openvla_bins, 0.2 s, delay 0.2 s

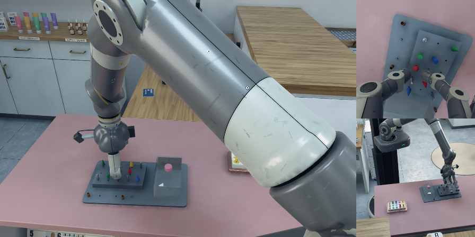R -190 157 893, -1 84 55, -18 -54 82, 15, tips 0 -20 176, 30 125 157, 0 18 178, -30 123 159. Base. Camera 697, 1 -84 -55

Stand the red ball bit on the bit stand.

128 134 132 128 128 128 26 128 128 128 128 128 128 128 128 128 128 128 128 128 128 128
